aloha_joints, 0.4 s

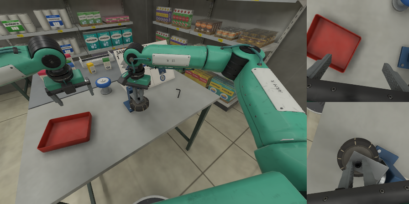R joints 100 22 -93 95 -80 90 102, 577 -33 999, -1 1 -100, 49 87 0, 19. L joints 103 48 -88 113 87 -97 87, 568 230 1051, 23 11 -97, 39 -92 -1, 110. Torso joints 579. Base. Camera 137 -16 1375, 71 -15 -69, -20 -98 0
[1.794, 0.836, -1.532, 1.968, 1.522, -1.694, 1.513, 1.00, 1.747, 0.386, -1.618, 1.654, -1.401, 1.569, 1.775, 0.17, 0.579, 0.000, 0.000, 0.000]

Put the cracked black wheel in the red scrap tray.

[1.793, 0.836, -1.533, 1.969, 1.521, -1.693, 1.513, 1.00, 1.767, 0.383, -1.648, 1.654, -1.385, 1.548, 2.083, 0.00, 0.580, 0.000, 0.000, 0.000]
